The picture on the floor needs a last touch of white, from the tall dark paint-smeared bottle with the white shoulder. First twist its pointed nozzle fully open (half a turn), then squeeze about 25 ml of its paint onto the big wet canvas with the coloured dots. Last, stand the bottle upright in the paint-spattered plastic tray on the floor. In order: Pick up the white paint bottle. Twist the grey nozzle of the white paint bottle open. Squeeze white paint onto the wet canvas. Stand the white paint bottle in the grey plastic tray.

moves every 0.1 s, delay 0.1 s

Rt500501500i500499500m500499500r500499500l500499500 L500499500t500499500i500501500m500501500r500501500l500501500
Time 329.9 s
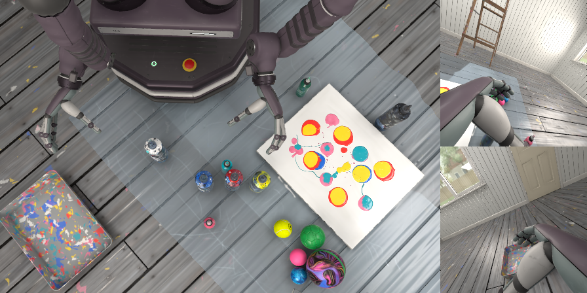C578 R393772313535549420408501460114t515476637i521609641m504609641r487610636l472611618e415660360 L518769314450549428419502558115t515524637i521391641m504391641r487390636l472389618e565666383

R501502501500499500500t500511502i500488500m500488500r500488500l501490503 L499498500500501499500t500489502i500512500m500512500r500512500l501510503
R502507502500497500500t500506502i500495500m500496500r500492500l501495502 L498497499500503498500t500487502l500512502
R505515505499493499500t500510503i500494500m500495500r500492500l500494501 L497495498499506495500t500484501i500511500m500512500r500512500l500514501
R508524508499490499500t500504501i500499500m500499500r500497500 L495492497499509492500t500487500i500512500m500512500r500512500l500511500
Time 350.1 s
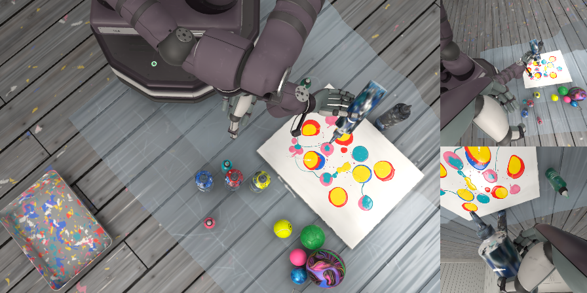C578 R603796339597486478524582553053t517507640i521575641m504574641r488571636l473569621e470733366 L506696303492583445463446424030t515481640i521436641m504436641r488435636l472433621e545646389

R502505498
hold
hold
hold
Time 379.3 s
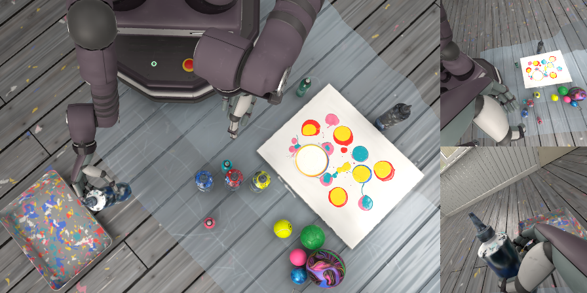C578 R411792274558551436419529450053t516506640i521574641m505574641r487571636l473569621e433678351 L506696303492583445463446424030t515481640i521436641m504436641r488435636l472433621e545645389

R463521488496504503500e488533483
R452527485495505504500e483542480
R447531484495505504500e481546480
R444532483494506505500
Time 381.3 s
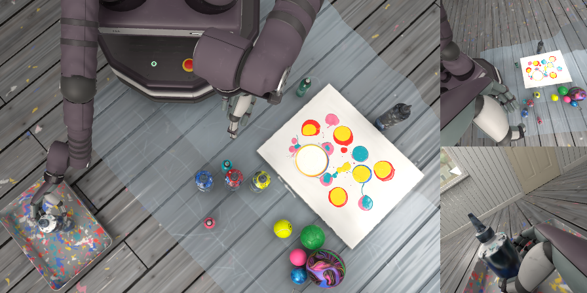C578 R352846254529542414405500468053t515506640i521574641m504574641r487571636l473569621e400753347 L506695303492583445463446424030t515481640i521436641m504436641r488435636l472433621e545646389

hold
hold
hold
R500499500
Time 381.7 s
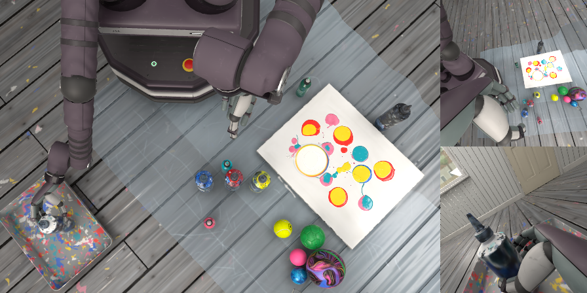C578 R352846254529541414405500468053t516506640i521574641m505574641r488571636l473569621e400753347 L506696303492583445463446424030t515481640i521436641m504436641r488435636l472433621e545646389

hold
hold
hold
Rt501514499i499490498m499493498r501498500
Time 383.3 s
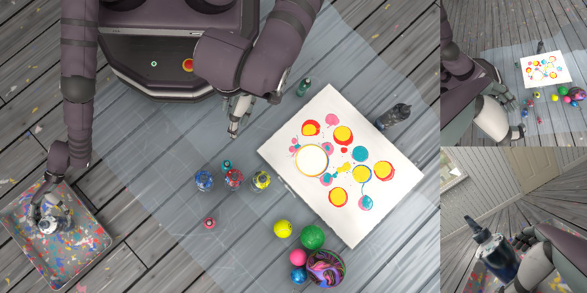C578 R352846255528542414405500469090t515489640i521594641m504594641r488594636l472598621e400752347 L506696303492583445463446424030t515481640i521436641m504436641r488435636l472433621e545646389

R491471530
R488460535t500501500
R489448536e512452485
R489440533500500500500e514447487
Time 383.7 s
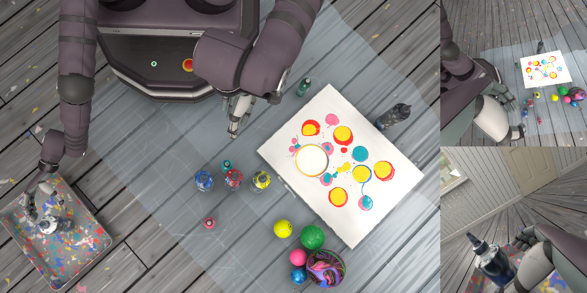C578 R348835266528542414405500469090t515490640i521595641m504594641r488595636l473598621e403739342 L506696303492583445463446424030t515481640i521436641m504436641r488435636l472433621e545646389

R492434528e516442490
R492430523e513440493
R494429519e511441496 Le500500499
R495432516e510442499
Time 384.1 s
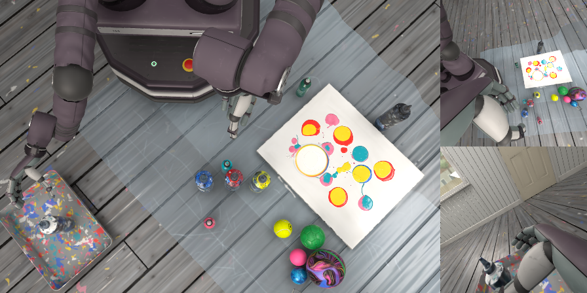C578 R346817273528542414405500469090t515490640i521595641m504594641r488595636l473598621e407725339 L506695303492583445463446424030t515481640i521436641m504436641r488435636l472433621e545645389

R496442513e508452501
R497456510 Le500500501
R498473506
hold
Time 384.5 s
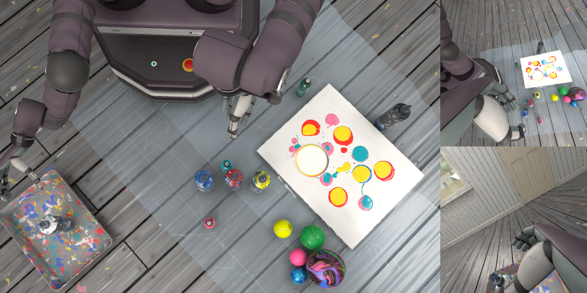C578 R345798278528542414405500469090t515490640i521595641m504594641r488595636l473598621e410707339 L506696303492583445463446424030t515481640i521436641m504436641r488435636l472433621e545645389

hold
hold
hold
hold
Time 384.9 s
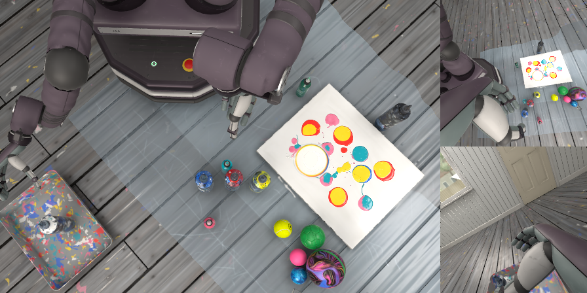C578 R345797278528542414405500469090t515490640i521595641m504594641r488595636l473598621e410706340 L506696303492583445463446424030t515481640i521436641m504436641r488435636l472433621e544645389

hold
hold
hold
hold
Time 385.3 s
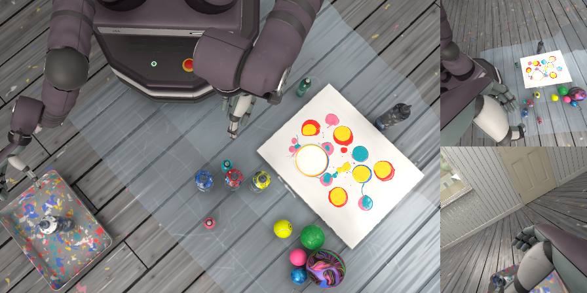C578 R345797278528542414405500469090t515490640i521595641m504594641r488595636l473598621e410706340 L506696303492583445463446424030t515481640i521436641m504436641r488435636l472433621e544645389

hold
hold
hold
hold
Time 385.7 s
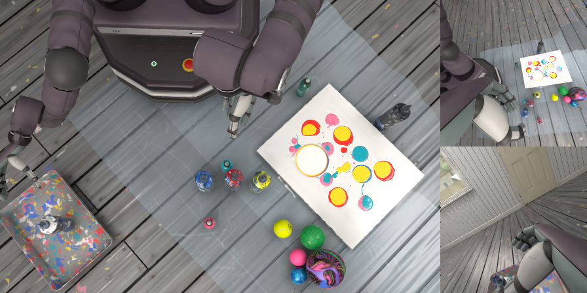C578 R345797278528542414405500469090t515490640i521595641m504594641r488595636l473598621e410706340 L506696303492583445463446424030t515481640i521436641m504436641r488435636l472433621e544645389

hold
hold
hold
hold
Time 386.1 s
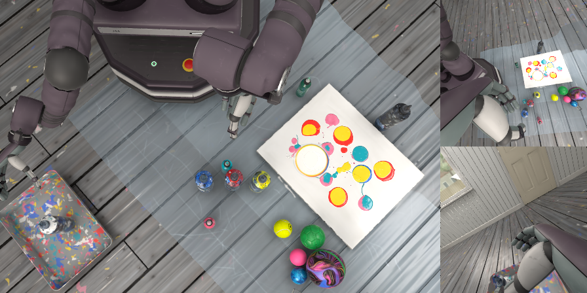C578 R345797278528542414405500469090t515490640i521595641m504594641r488595636l473598621e410706340 L506696303492583445463446424030t515481640i521436641m504436641r488435636l472433621e544645389

done
